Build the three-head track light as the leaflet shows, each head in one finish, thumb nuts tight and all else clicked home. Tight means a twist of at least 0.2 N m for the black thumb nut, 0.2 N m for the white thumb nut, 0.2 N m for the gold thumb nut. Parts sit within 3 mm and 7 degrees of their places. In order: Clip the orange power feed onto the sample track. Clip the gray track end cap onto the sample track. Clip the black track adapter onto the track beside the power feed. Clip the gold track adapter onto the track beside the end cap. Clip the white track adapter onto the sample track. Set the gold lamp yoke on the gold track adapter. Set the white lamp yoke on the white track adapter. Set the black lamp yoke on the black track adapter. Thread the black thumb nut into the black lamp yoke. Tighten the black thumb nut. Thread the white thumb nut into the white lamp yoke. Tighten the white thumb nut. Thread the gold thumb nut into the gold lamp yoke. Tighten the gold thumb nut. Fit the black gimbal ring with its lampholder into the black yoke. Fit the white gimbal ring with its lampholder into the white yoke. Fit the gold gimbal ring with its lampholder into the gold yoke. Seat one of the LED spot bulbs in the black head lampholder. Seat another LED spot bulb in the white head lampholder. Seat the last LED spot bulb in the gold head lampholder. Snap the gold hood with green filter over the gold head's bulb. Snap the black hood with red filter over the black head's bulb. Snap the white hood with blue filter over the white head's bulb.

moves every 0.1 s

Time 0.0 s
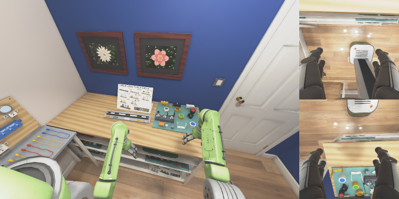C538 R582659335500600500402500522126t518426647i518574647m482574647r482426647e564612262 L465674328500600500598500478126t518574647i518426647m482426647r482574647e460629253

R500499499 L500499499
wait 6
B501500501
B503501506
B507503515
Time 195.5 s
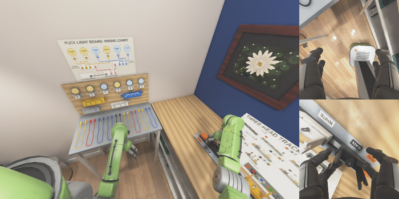C538 R623675339500600499411500545086t518449647i518551646m482528645r482472645e584626275 L465677328500600500597500478126t518574647i518426647m482426647r482574647e460640255

Rm500497501r500503501
Rr500504501
Rm500497500
hold
hold
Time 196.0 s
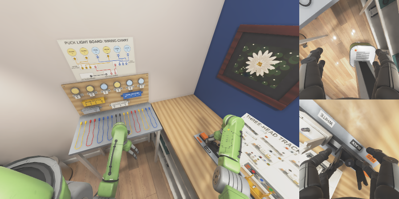C538 R623675339500600499411500545086t518449647i518551646m482525646r482475646e584626275 L465677328500600500597500478126t518574647i518426647m482426647r482574647e460640255

R501499499500482500500
R504499498500464500500
R506499498500456500500
R506500498500456500500
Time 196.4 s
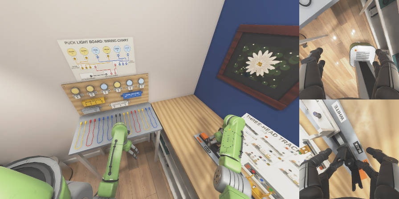C538 R625675339500600499400500505086t518449647i518551646m482525646r482475647e585625275 L465677328500600500597500478126t518574647i518426647m482426647r482574647e460640255

R506499500500456500500
R505499501500459500500
R503498501501474500500
R501499499501490500500
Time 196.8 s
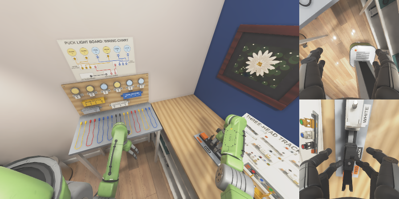C538 R627675339500600499412500453086t518449647i518551646m482525646r482475647e586622275 L465677328500600500597500478126t518574647i518426647m482426647r482574647e460640255

hold
R499499499500500500500
hold
Rm500491500r500508500
Rm500483495r500517495
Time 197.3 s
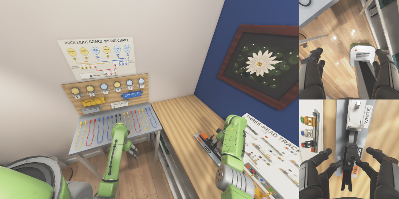C538 R627675339500600499413500451086t518449647i518551646m482523646r482477647e586622275 L465677328500600500597500478126t518574647i518426647m482426647r482574647e460640255

Rm500482494r500518494
Rm500482493r500518493
Rm500483493
Rr500517493
Rm500483493
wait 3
R497498498500514500500
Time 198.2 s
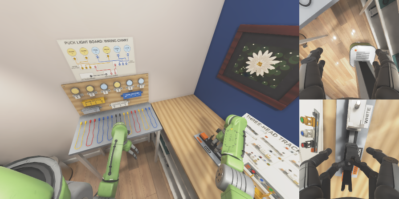C538 R627675339500600499413500451086t518449647i518551646m482518645r482482646e586622275 L465677328500600500597500478126t518574647i518426647m482426647r482574647e460640255

R495498497500527500500
R494499498500533500500
R494499498500534500500
R495499497500534500500
